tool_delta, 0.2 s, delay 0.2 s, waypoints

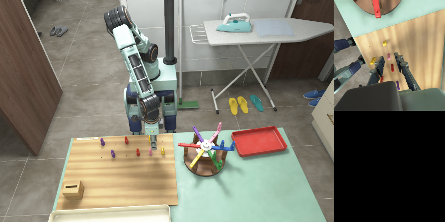R -84 1004 703, 0 100 -1, 4 -1 -100, 37. Base. Camera 1131, -2 74 67, 100 2 0

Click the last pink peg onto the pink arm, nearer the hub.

R480494531500500502500 B500500500
